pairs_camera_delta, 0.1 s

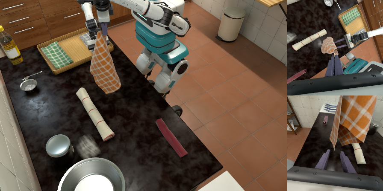R -230 -183 1460, 32 95 5, -91 32 -27, 44. L -188 -310 1166, -8 42 91, -18 -90 40, 2. Base. Camera 1897, 0 -64 -77

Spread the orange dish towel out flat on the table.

R: position x=+10 y=+11 z=-8 rotation rx=+0.0 ry=+0.0 rz=+0.1 | L: position x=+0 y=+0 z=+0 rotation rx=+0.0 ry=+0.0 rz=+0.1 grip=-1 | base forward=+0 left=+0 turn_left=+0.0
